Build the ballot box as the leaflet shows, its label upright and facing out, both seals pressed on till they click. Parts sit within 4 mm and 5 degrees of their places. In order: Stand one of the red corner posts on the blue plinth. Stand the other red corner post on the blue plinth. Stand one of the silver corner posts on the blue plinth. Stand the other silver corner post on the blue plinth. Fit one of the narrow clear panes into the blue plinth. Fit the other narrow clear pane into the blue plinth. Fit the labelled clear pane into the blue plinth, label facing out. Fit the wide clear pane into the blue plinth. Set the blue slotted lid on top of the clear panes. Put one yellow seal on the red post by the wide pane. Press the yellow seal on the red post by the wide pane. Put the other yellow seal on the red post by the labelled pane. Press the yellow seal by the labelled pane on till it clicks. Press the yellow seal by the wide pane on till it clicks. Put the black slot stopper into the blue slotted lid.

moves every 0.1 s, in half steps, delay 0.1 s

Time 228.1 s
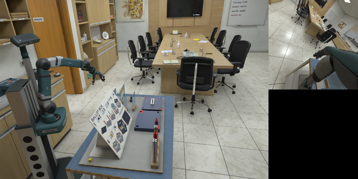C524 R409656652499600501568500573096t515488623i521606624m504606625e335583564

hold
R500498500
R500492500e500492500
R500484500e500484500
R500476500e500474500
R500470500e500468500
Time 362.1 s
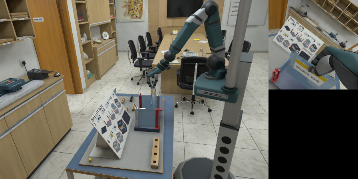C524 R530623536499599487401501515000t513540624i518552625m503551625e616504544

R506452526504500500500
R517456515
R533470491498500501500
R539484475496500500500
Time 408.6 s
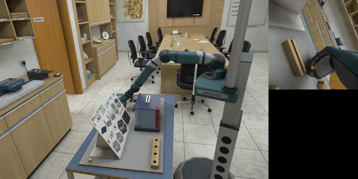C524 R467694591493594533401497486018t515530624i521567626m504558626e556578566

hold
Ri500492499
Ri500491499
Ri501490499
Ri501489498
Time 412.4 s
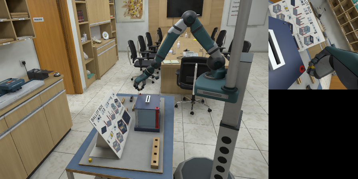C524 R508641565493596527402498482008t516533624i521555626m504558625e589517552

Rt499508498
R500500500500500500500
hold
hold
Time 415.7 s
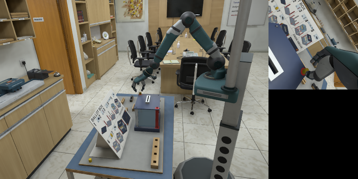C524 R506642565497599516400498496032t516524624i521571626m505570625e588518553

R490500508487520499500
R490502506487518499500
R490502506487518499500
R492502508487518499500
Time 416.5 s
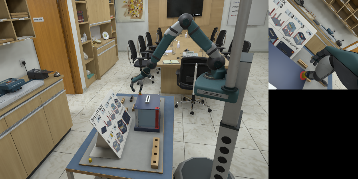C524 R503643566500600500402500519032t516523624i521571626m505570625e585521555

R501532502
R501536502t499501501i500499500
hold
R501536502
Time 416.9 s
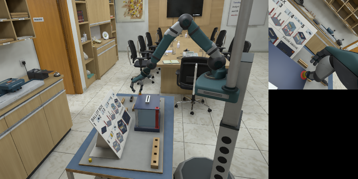C524 R503644566501600499402501519032t515523624i521570626m505570625e584521555

hold
hold
R501516502
R501494502
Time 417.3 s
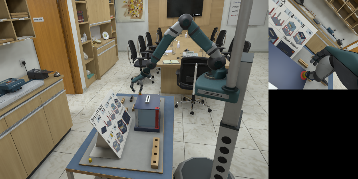C524 R503644566502600499402502519032t515523624i521570626m505570625e584521555

R498464501
R500438500
R503438501
R501458502
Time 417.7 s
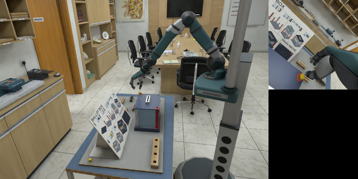C524 R503635566500600500402501519031t515524625i521570626m505570625e589518554

R498480501
hold
hold
hold
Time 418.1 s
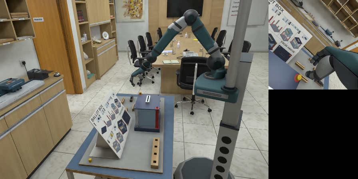C524 R503631566500600500402500519031t515524625i521570626m505570625e592515553

hold
hold
B500500496
B499500489
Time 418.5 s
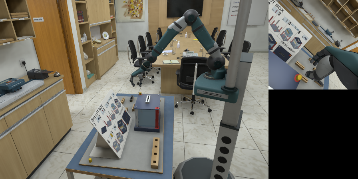C524 R503631567500600500402500519031t515524625i521570626m505570625e592515553

B497500479
R501500502 B496500471
B495500463
R501500502 B495500456
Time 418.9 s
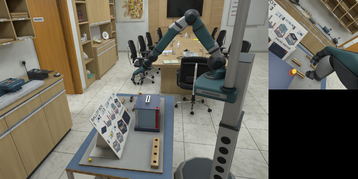C524 R506631576500600500403500526031t515524625i521570626m505570625e594515556

B494500449
R501500502 B493500442
R501500502 B491500436
R501500502500500500500 B491501431
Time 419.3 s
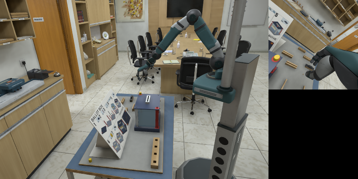C524 R517631597500600500409500541031t515524625i521570626m505570625e599515563

B491501427
B490501423
B490501420
B490501418
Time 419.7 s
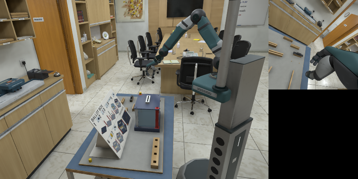C524 R537631622501600500420501560031t515524625i521570626m505570625e609515570

B489501417
R502500501 B489501416
B490501417
B490501418
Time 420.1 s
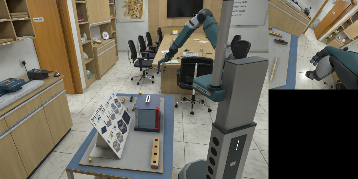C524 R561631642500600500435500576031t515524625i521570626m505570625e623515577

B490501420
B490501423
B491501428
R500500500 B491501432
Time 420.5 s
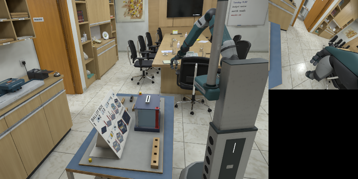C524 R597631659500600500457500590031t515524625i521570626m505570625e637515579

B492501437
B493501443
B494501450
R500500500 B495500457
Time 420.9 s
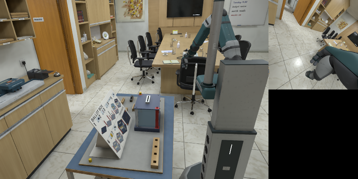C524 R622631665500600500475500597031t515524625i521570626m505570625e648515579

B496500465
B496500472
R500500500 B497500480
B499500488
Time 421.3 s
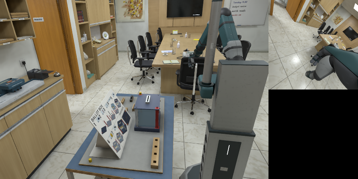C524 R637631666500600500484500599031t515524625i521570626m505570625e654515578

R498500500 B499500496
B495500499
B489500501
B482500501
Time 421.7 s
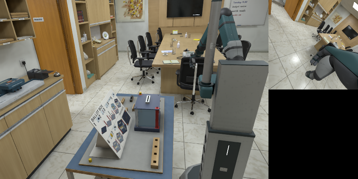C524 R638632666500600499486501599031t515524625i521570626m505570625e655515577

B476500501
B470500501
B464500502
B458500501
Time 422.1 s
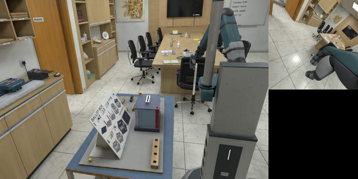C524 R635631654500600499486501599031t515524625i521570626m505570625e653515567

B452500501
B447500501
B443500501
B439500500
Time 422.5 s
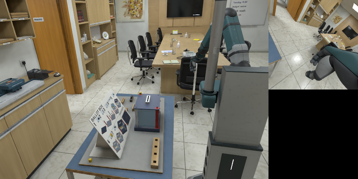C524 R630631633500600500485500599031t515524625i521570626m505570625e648515548

B435500500
B432500500
B430500500
B428500499
